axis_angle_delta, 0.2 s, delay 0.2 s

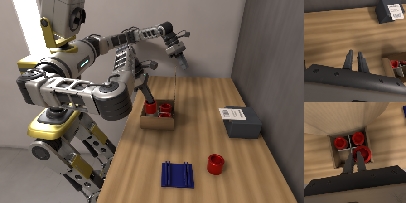R 386 -31 116, 42 1 -91, 2 -100 0, 11. L 532 239 159, 52 -24 -82, -41 -91 0, 15. Base. Camera 488 -748 533, -11 85 -51, 99 12 -2

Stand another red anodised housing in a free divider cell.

right position: -0.2 0.1 -4.5; rotation: -0.84 -0.44 0.31 0.1; gripper: 0.8
left position: 0.0 0.0 0.0
base: 0.0 0.0 0.0
